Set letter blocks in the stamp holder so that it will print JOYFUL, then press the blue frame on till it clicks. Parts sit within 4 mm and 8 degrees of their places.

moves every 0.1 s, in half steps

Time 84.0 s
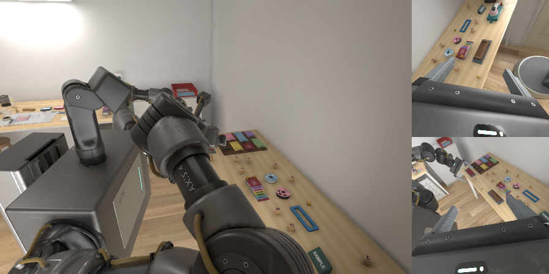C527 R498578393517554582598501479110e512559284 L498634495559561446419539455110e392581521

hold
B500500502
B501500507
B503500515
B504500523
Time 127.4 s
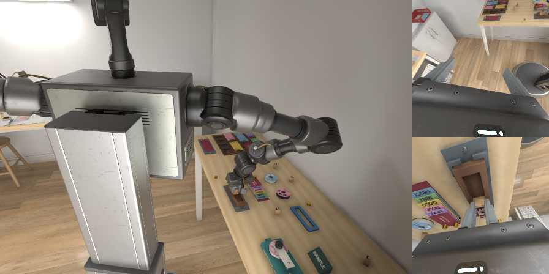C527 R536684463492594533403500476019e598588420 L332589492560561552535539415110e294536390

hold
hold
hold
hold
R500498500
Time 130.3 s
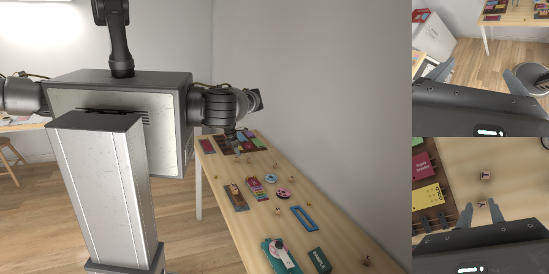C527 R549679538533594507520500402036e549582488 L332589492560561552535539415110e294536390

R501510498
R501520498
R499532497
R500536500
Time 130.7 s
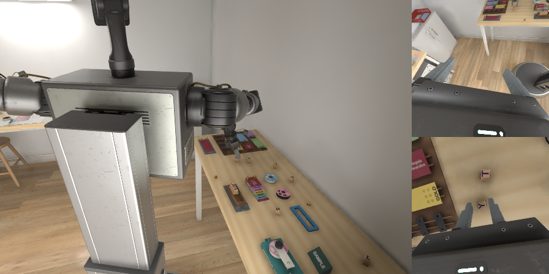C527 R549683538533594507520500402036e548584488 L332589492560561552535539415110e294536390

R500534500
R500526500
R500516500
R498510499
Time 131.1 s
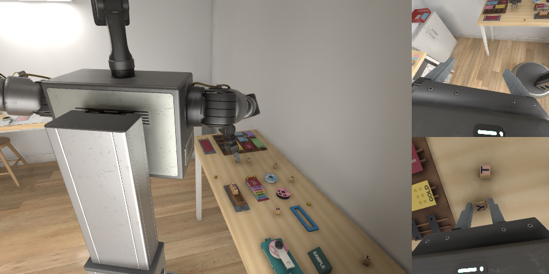C527 R549688538533594507520500402036e546587488 L332589492560561552535539415110e294536390

hold
hold
hold
R502500501501500498464
hold
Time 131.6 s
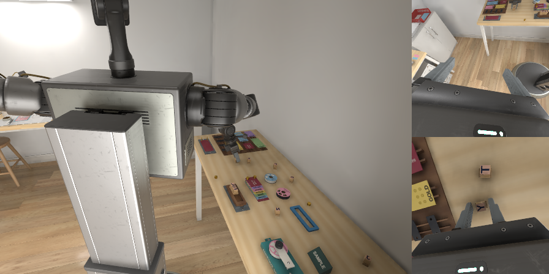C527 R549688538534594507520500402034e545588488 L332589492560561552535539415110e294536390

hold
hold
hold
hold
R501492498
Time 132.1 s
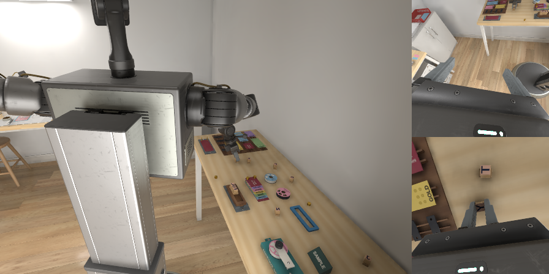C527 R549688538534594507520500402019e545588488 L332589492560561552535539415110e294536390

R501478498
R499456493503502504500
R496436482507508508500
R495426457517520520500
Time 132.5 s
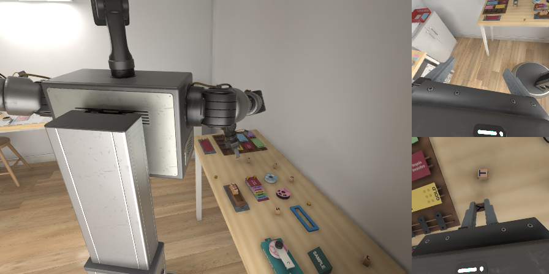C527 R548679536532594509516504401019e551583487 L332589492560561552535539415110e294536390

R491428430529534531500e638454421
R489440404538548540500
R485456386541558542500
R484472374536568539500
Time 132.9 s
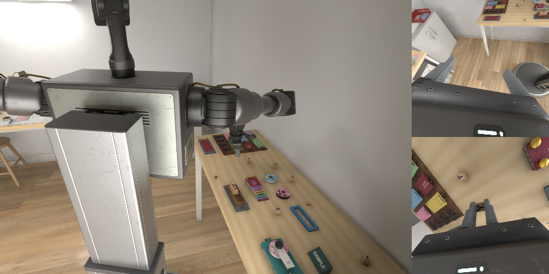C527 R546669518514596525482528406019e577577469 L332589492560560552535539415110e294536390

R481486364525576534500
R478496357510582528500e544512433
R478502357497582523500e520498470
R477504362482580518500e497474514
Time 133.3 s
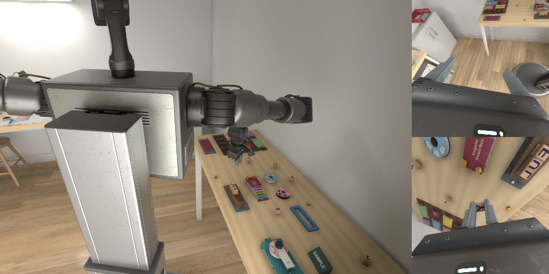C527 R543667492511596525433526430019e588579454 L332589492560560552535539415110e294536390

R483506374464576513500e479446550
R485506386447570506500e463440571
R488508397438562502500e459458565
R487512403438552497500e463492549
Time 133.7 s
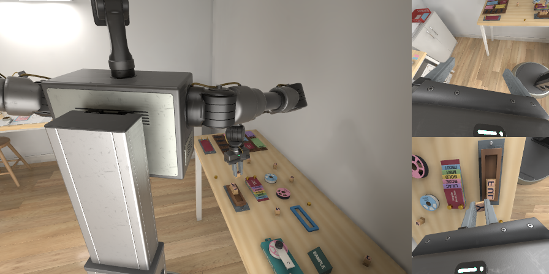C527 R540668471511599489408506461019e583570463 L332589492560561552535539415110e294536390

R489520409450540496500e475518525
R492528421463526497500
R493530444480514499500
R496528469
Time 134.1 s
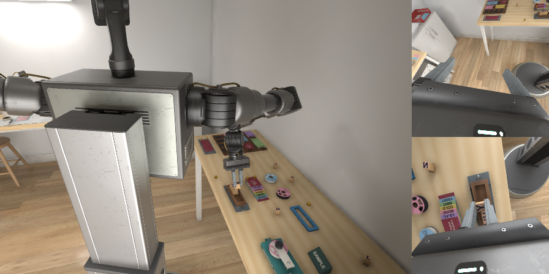C527 R538673457509594467403501475019e580574467 L332589492560561552535539415110e294536390

R498518487497502501500
R500510496
R500504500
hold
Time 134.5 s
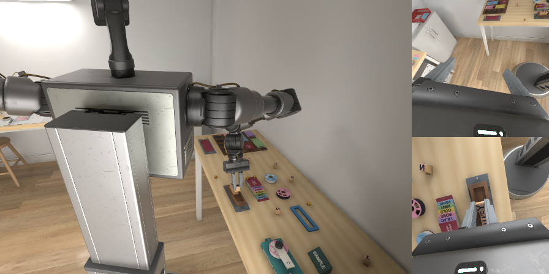C527 R538675456509594466403500476019e580576466 L332589492560561552535539415110e294536390

R500500500
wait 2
R500512500
R500524500
R501532498
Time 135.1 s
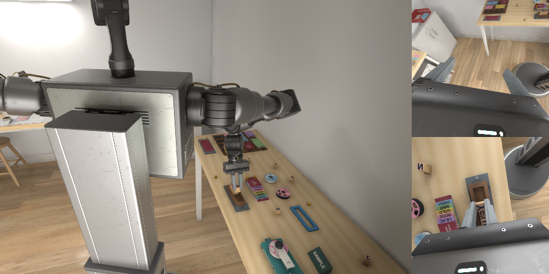C527 R538677456509594466403500476019e579578466 L332589492560561552535539415110e294536390

R502530501
R499526502
R499522502
R499514502
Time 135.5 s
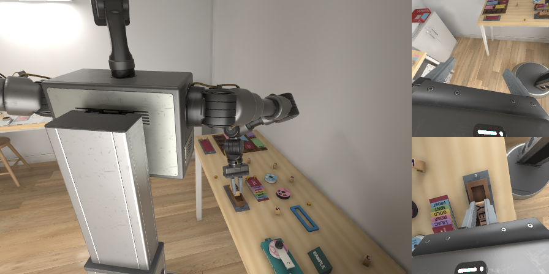C527 R538683457509594466403500476019e578582466 L332589492560561552535539415110e294536390

R501510503
hold
hold
hold
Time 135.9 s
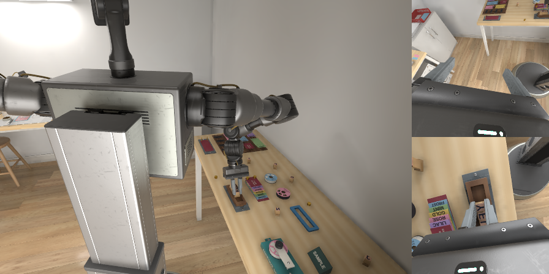C527 R538684457509594466403500476019e578582466 L332589492560561552535539415110e294536390

R499500502500500500517
hold
hold
hold
R501498498
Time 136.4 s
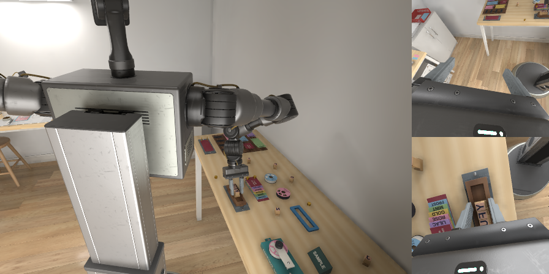C527 R538684457509594466403500476036e578582467 L332589492560561552535539415110e294536390

R501486498
R504470500502500501500
R524454510507498499500
R551448522516494499500
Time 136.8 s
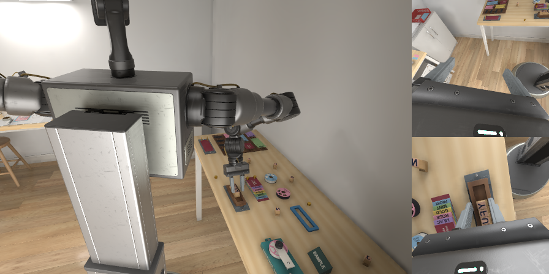C527 R539679457509594468403500475036e580579465 L332589492560561552535539415110e294536390

R583456535539484495500e570440426
R604472543559472495500
R619484549566462490500
R626490552559458486500
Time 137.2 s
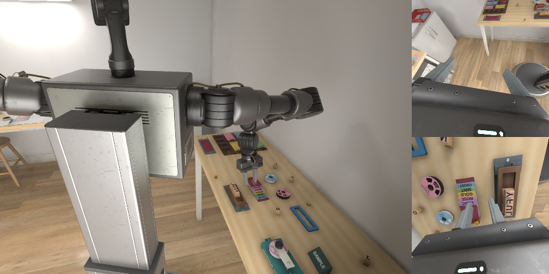C527 R557673465514599501408513462036e594570445 L332589492560560552535539415110e294536390

R634494554539458482500
R639498557516458479500
R641500562490460481500
R638504561470462484500e494482533
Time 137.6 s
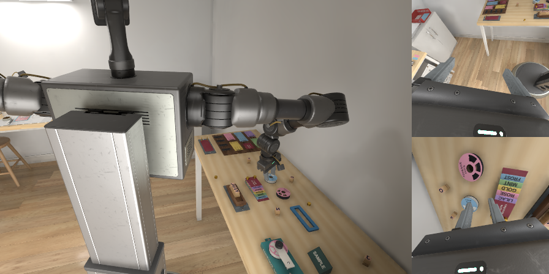C527 R582672476522596519424529442036e601568426 L332589492560560552535539415110e294536390

R628506558451468490500
R616508550438472493500
R600512546442480494500
R586518538455488495500
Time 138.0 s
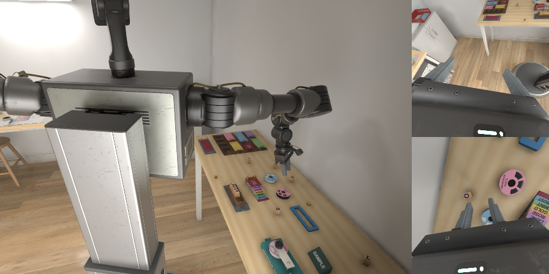C527 R605674486525596491438509422036e594567446 L332589492560561552535539415110e294536390

R564524529473494495500e447542585
R544526519486498497500e461540549
R521524507
R508516502
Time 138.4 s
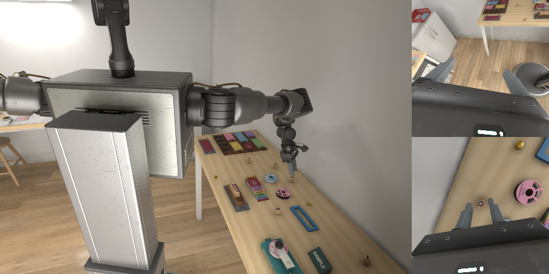C527 R615678490527594480440500420036e587574458 L332589492560561552535539415110e294536390

R502508501
hold
hold
hold
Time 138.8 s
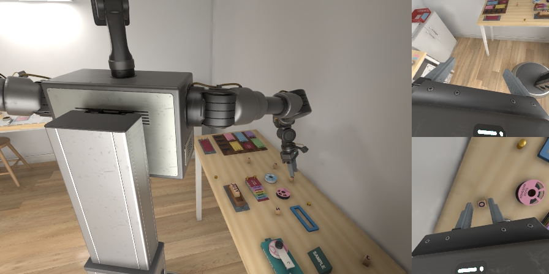C527 R615679490528594479440500420036e586575458 L332589492560561552535539415110e294536390

hold
R500510500
R500520500500498500500
R500532500
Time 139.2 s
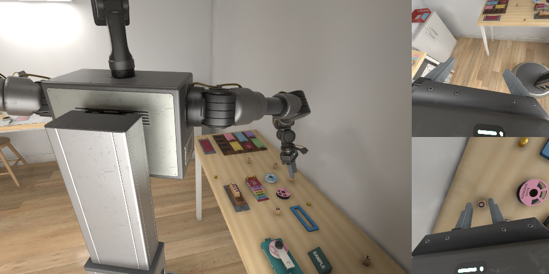C527 R615681490528594480441500419036e586576459 L332589492560561552535539415110e294536390

R501536498
R501534498
R500526500
R500516500
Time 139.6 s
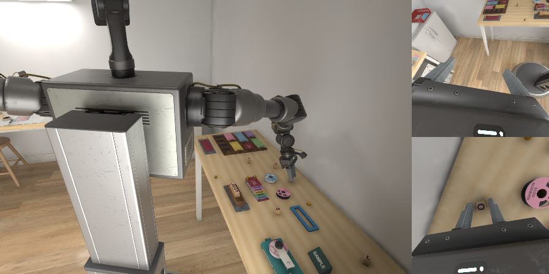C527 R615687490528594480441500419036e583581460 L332589492560561552535539415110e294536390

R500510500
hold
hold
hold
R500498500500500500464
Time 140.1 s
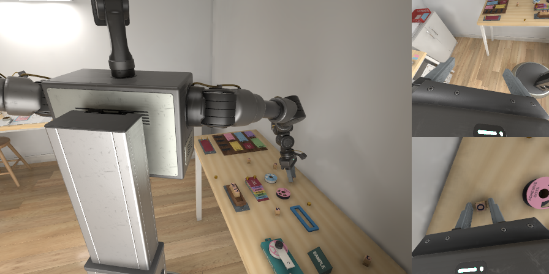C527 R615688490528594480441500419036e583582461 L332589492560561552535539415110e294536390

hold
hold
hold
hold
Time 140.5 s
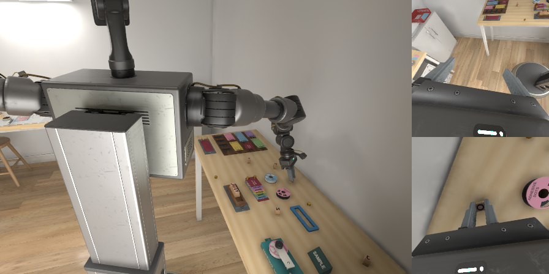C527 R615688490528594480441500419019e583582461 L332589492560561552535539415110e294536390

R500488500
R498472499
R489448494506502501500
R478432486512504502500
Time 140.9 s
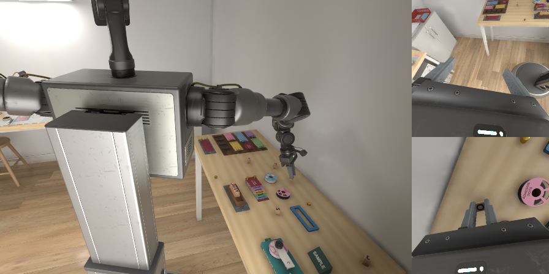C527 R614682490528594482441502420019e585578458 L332589493560561552535539415110e294536390

R457430475528510503500
R439434466541512503500e574456363
R417446456552518505500e568472339
R398458449558522506500e551480346
